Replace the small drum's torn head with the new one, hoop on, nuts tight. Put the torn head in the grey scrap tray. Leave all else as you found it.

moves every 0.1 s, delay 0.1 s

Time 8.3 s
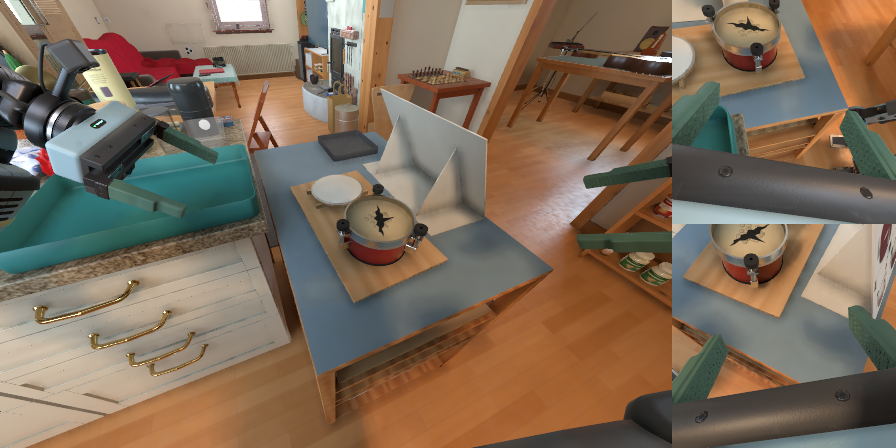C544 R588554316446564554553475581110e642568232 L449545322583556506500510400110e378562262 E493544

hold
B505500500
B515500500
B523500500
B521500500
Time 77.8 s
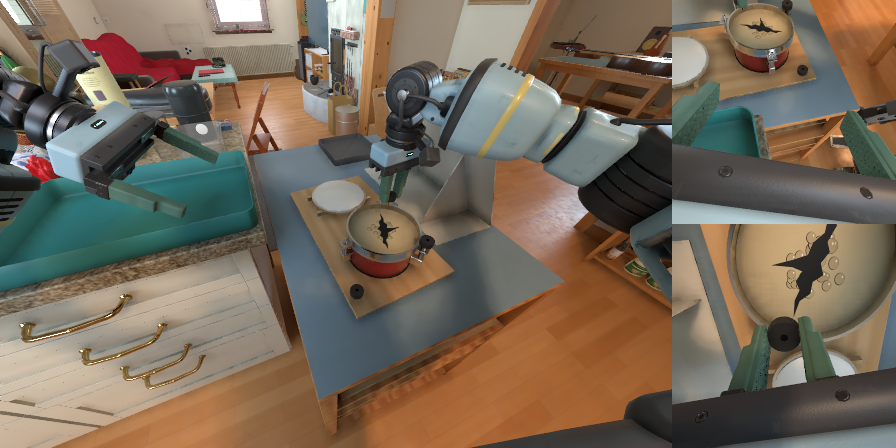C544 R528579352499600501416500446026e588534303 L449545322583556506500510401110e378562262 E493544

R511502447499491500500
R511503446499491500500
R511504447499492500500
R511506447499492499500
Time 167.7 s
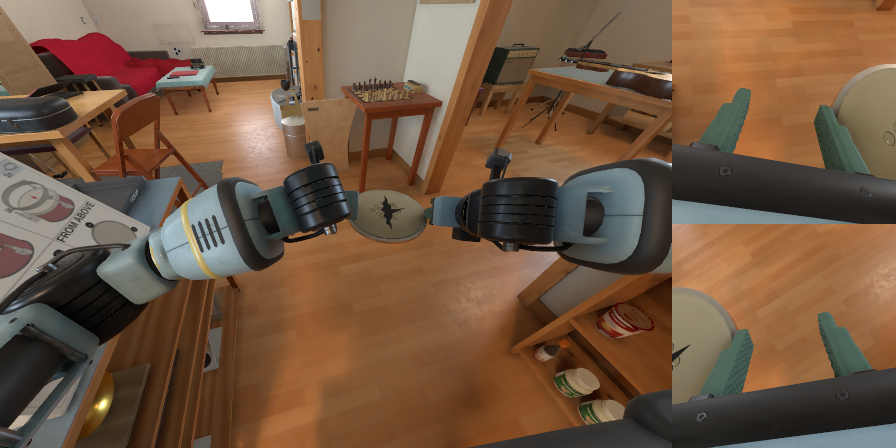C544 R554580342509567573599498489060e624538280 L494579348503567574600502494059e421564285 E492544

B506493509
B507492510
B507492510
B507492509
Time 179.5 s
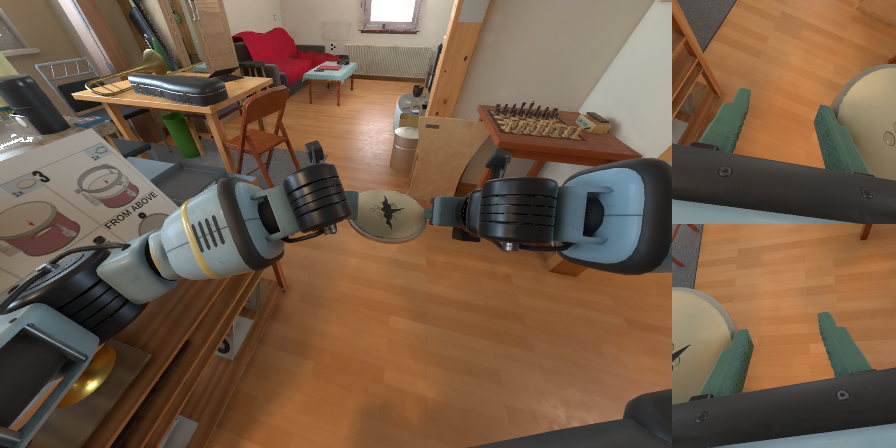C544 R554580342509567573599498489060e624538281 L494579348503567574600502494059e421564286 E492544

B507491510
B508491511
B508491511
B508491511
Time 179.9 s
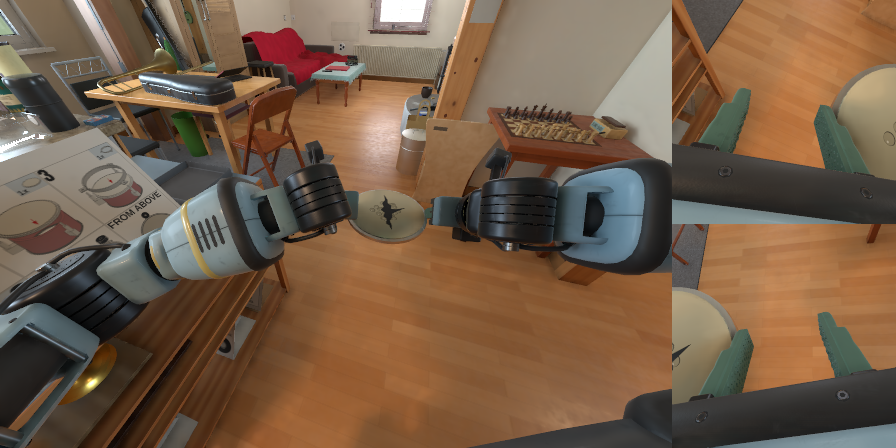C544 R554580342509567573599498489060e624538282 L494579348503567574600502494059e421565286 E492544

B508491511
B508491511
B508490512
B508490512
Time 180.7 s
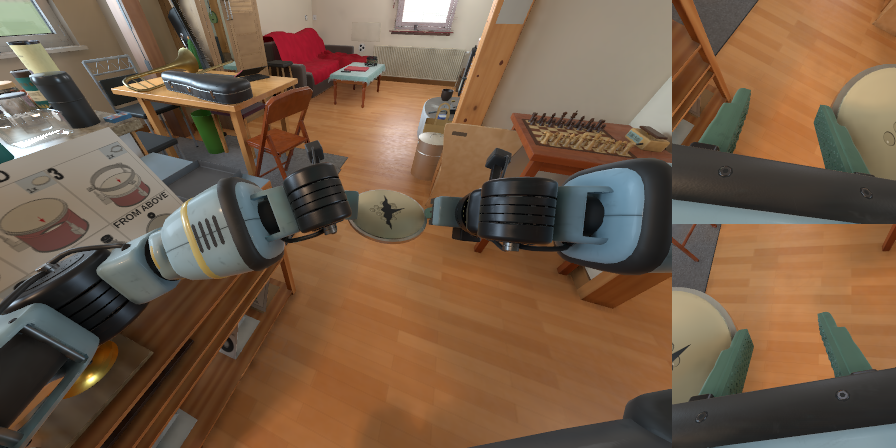C544 R554580342509567573599498489060e624538281 L494579348503567574600501494059e421564286 E492544

B509490513
B509489512
B509489513
B510489513
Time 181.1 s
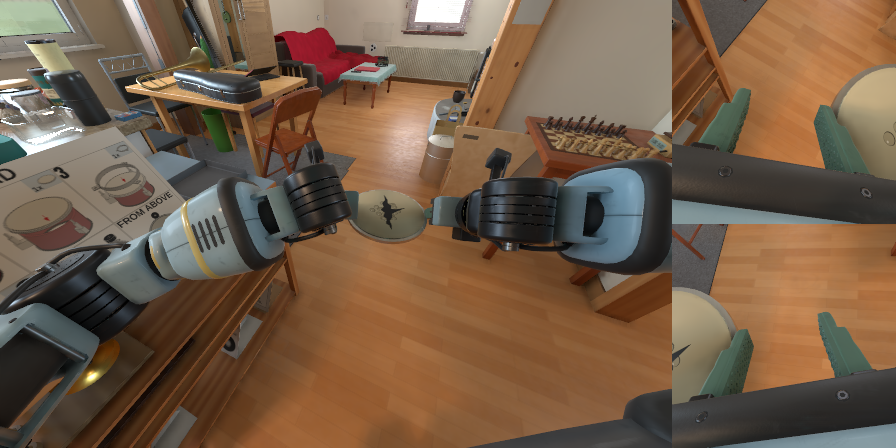C544 R554580342509567573599498489060e624538282 L494579348503567574600501494059e421565286 E492544

B510489513
B510489514
B510489514
B510489514
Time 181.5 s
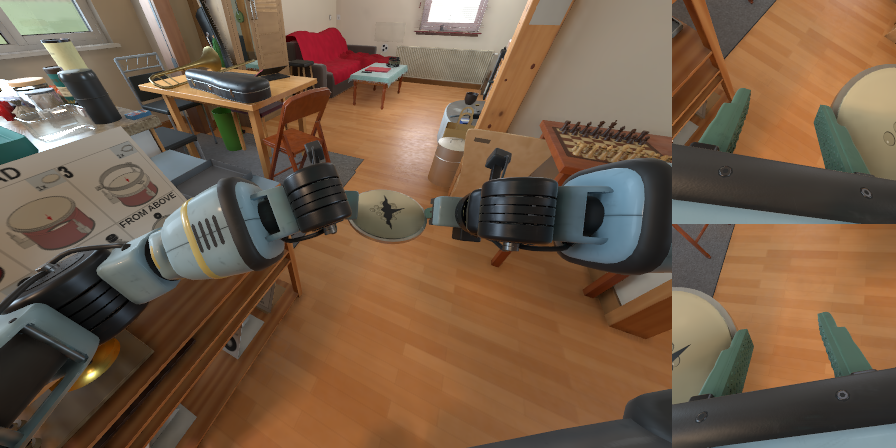C544 R554580342509567573599498489060e624538282 L494579348503567574600502494059e421564286 E492544

B510488514
B510488514
B510488514
B510488514
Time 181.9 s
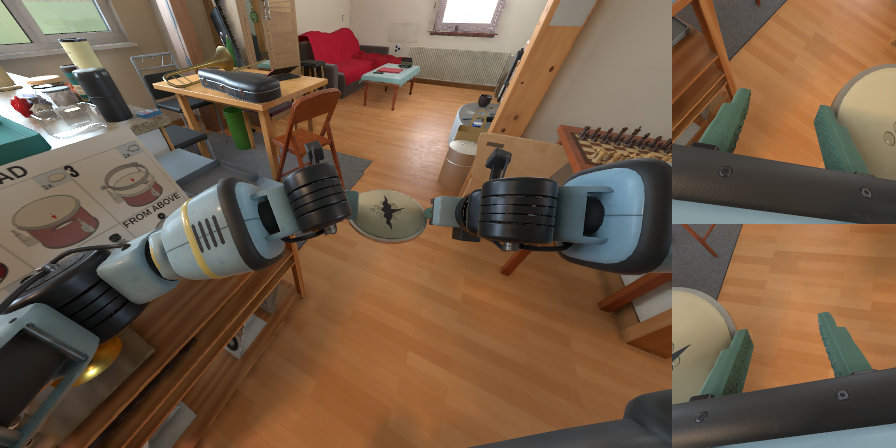C544 R554580342509567573599498489060e624538281 L494579348503567574600502494059e421564286 E492544

B510488515
B511488515
B511488515
B511488515
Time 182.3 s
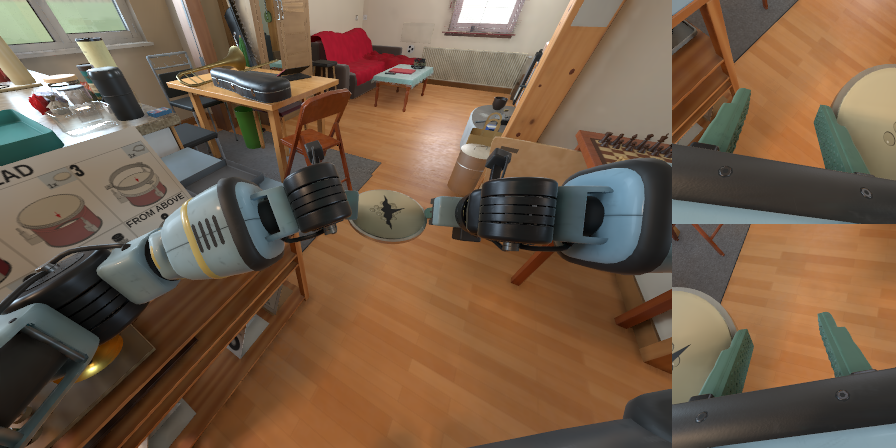C544 R554580342509567573599498489060e624538281 L494579348503567574600502494059e421565286 E492544

B511488515
B511488515
B510487515
B511487515
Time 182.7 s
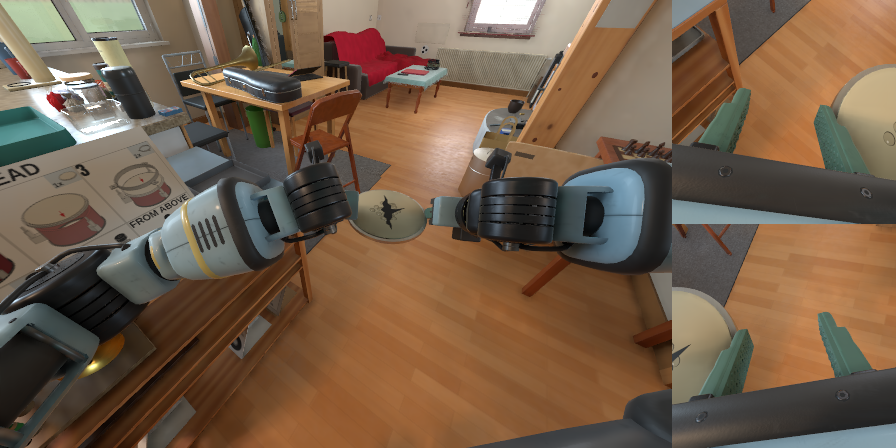C544 R554580342509567573599498489060e624538281 L494579348503567574600502494059e421565286 E492544

B511487515
B511488516
B511488516
B511487516
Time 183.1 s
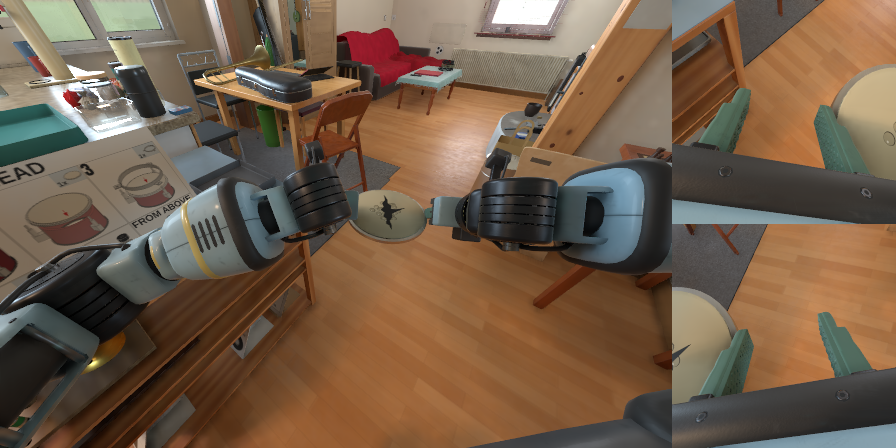C544 R554580342509567573599498489060e624538281 L494579348503567574600502494059e421564286 E492544

B511487516
B512487516
B512487515
B511487515
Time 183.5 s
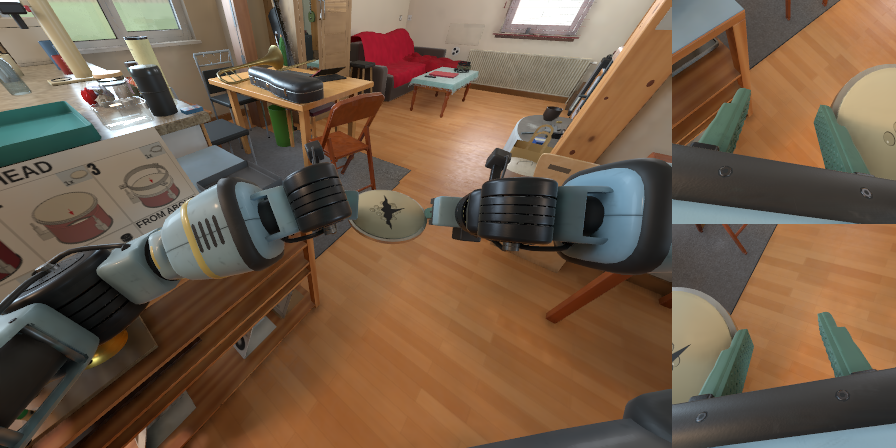C544 R554580342509567573599498489060e623538281 L494579348503567574600502494059e421565286 E492544

B511487516
B512487516
B512487516
B511486516
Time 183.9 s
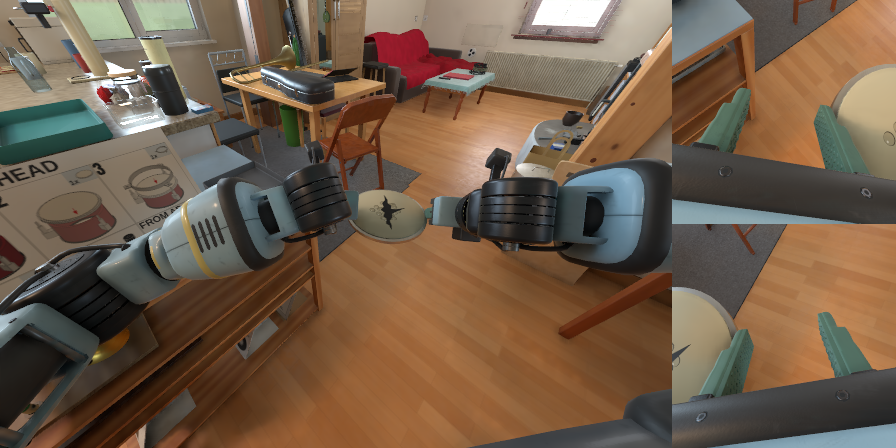C544 R554580342509567573599498489060e624538281 L494579348503567574600502494059e421565286 E492544

B511486516
B512487516
B512487516
B512487517
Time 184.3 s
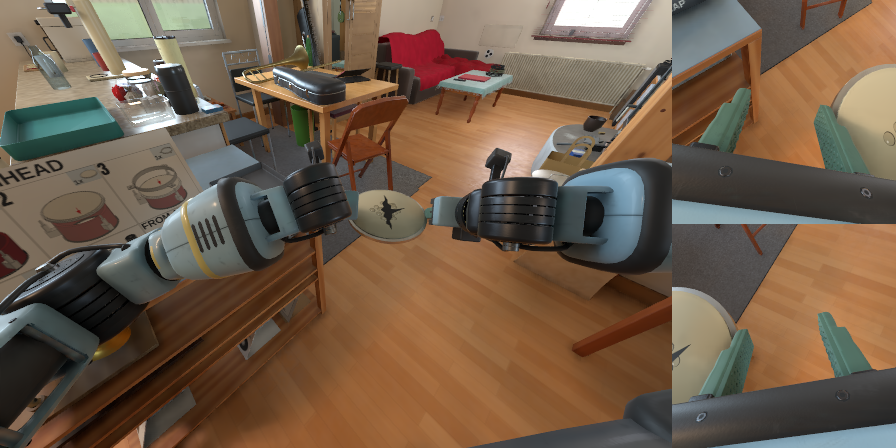C544 R554580342509567573599498489060e624538283 L494579348503567574600502494059e421565286 E492544

B512487517
B511487516
B511486516
B512486516
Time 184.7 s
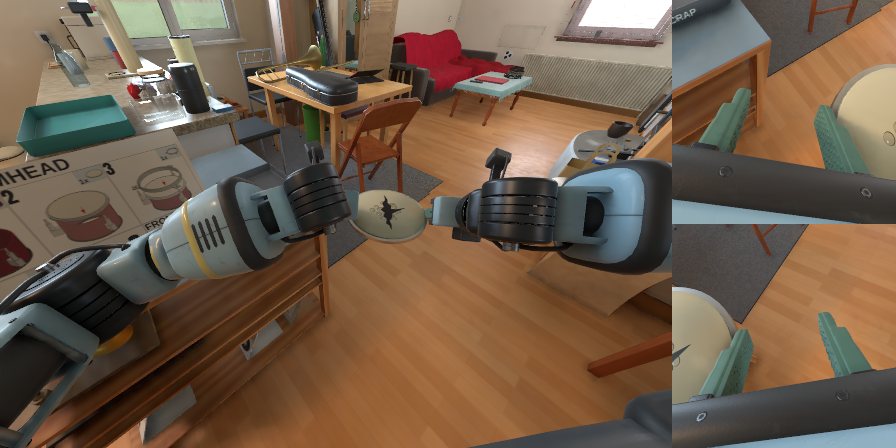C544 R554580342509567573599498489060e624538281 L494579348503567574600501494059e421564286 E492544

B512487516
B512487516
B512487516
B511487516
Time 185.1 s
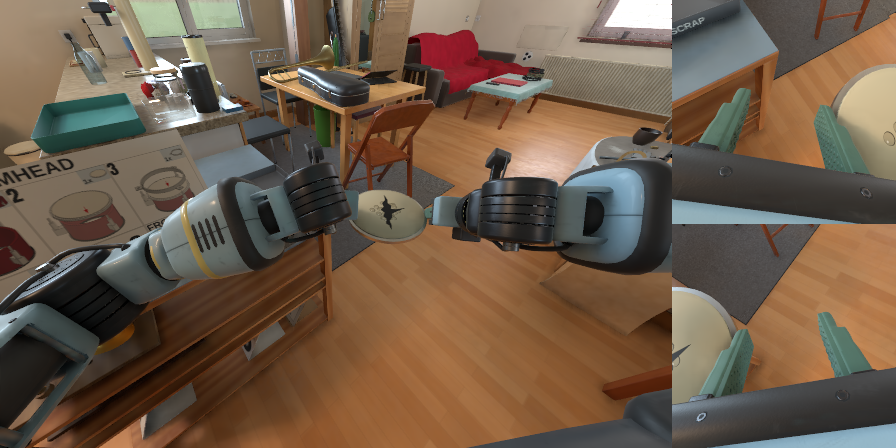C544 R554580342509567573599498489060e624538281 L494579348503567574600501494059e421565286 E492544

B511487516
B512486517
B512486517
B511487516
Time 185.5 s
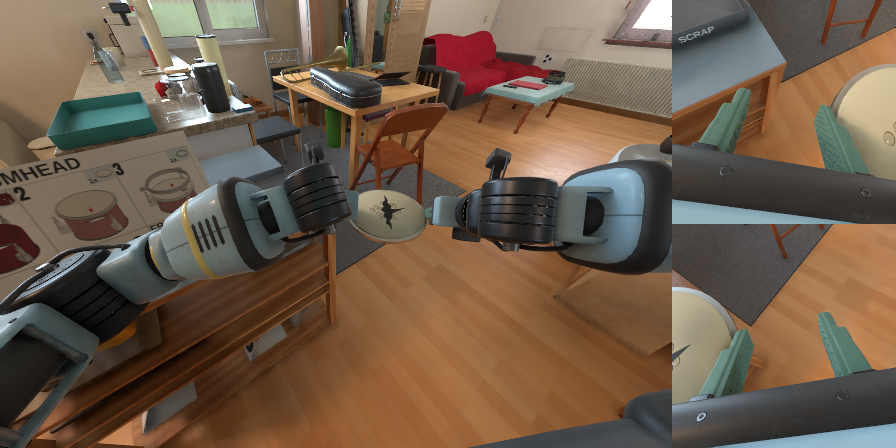C544 R554580342509567573599498489060e624538281 L494579348503567574600501494059e421565286 E492544

B511487516
B512487516
B512487516
B511487515
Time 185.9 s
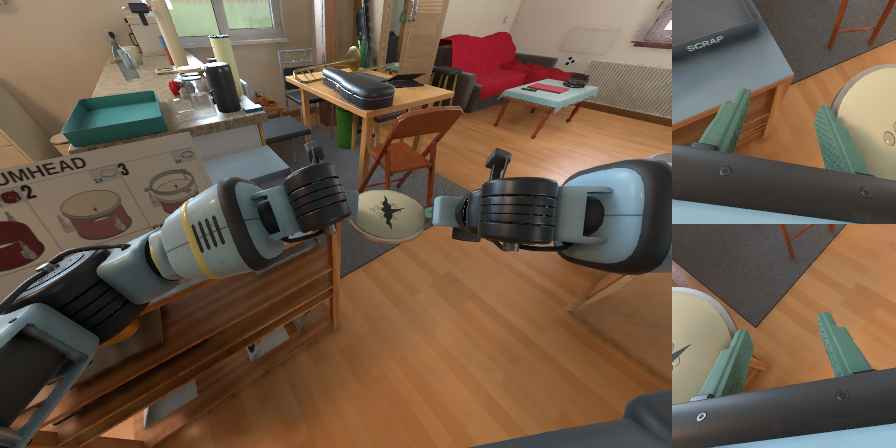C544 R554580342509567574599498489060e624538281 L494579348503567574600501494059e421565286 E492544

B511487516
B511487516
B512487516
B512487515
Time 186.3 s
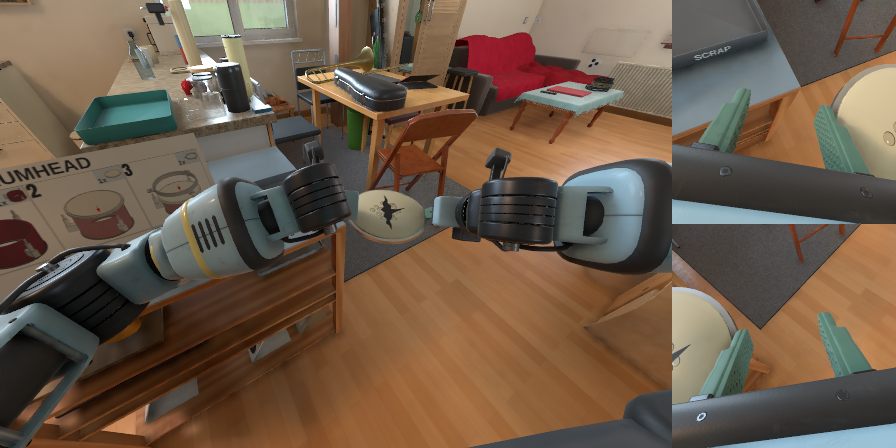C544 R554580342509567573599498489060e624538281 L494579348503567574600501494059e421565286 E492544

B511487515
B511488516
B511488516
B511487515
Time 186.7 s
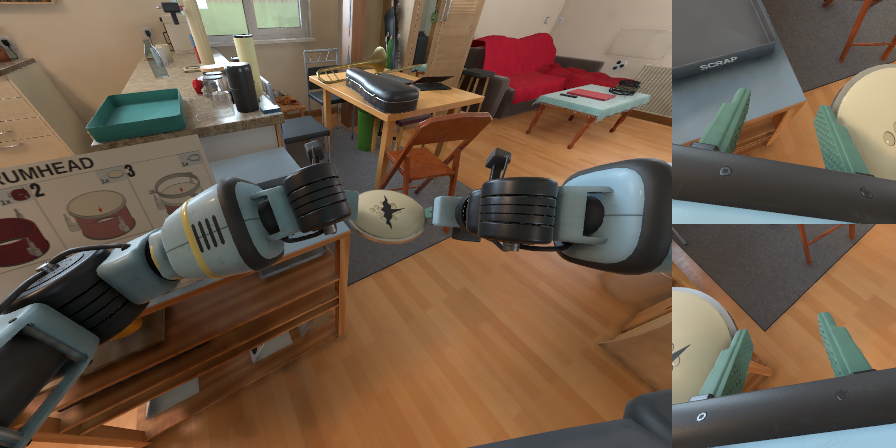C544 R554580342509567573599498489060e623538281 L494579348503567574600502494059e421565286 E492544

B511487515
B511488515
B511488515
B510488515
